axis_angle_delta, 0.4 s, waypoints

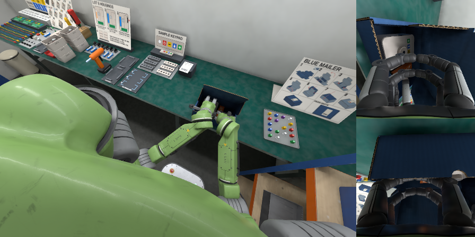R 537 -57 79, 71 3 -71, -4 100 0, 0, tips 19 -7 130, 18 4 131, -18 5 131, -18 -6 131. L 528 53 144, 82 4 -58, 58 2 82, 0, tips 18 7 130, 18 -6 130, -18 -6 131, -18 5 130. Base. Camera 89 30 720, 42 22 -88, 46 -89 0

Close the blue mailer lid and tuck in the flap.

right position: 0.0 0.0 0.0; rotation: 0.04 -1.00 0.03 0.1; thumb: 0.0 0.5 -0.3; index: 0.0 -0.8 -0.5; middle: 0.0 -0.9 -0.5; ring: 0.0 0.9 -0.5
left position: -0.6 0.0 0.6; rotation: -0.45 -0.77 -0.45 0.1; thumb: 0.0 0.1 0.0; index: 0.0 -0.1 -0.1; middle: 0.0 0.0 -0.2; ring: 0.0 0.0 -0.2
base: 0.0 0.0 0.0
